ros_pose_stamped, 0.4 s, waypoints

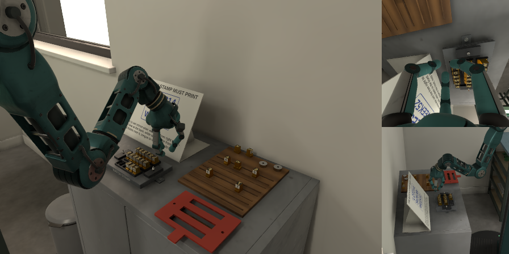R 443 179 977, 6 8 -99, -90 44 -2, 23, tips 0 -19 153, 17 10 153, -17 10 153. Base. Camera 89 -520 1426, 49 76 -43, 84 -54 0
pose: {position: {x: 0.4433, y: 0.1787, z: 0.9772}, orientation: {x: -0.530, y: 0.846, z: 0.017, w: 0.049}}
gripper: {position: 0.0228}
thumb: {thumb_x: 0.0000, thumb_y: -0.0194, thumb_z: 0.1528}
index: {index_x: 0.0172, index_y: 0.0099, index_z: 0.1531}
middle: {middle_x: -0.0171, middle_y: 0.0099, middle_z: 0.1530}
base: {forward: 0.0000, left: 0.0000, turn_left: 0.000}

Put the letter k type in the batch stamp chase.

pose: {position: {x: 0.5563, y: 0.1245, z: 0.9771}, orientation: {x: -0.429, y: 0.899, z: -0.007, w: 0.090}}
thumb: {thumb_x: 0.0000, thumb_y: -0.0194, thumb_z: 0.1529}
index: {index_x: 0.0176, index_y: 0.0095, index_z: 0.1530}
middle: {middle_x: -0.0172, middle_y: 0.0100, middle_z: 0.1530}
base: {forward: -0.0002, left: 0.0000, turn_left: 0.000}
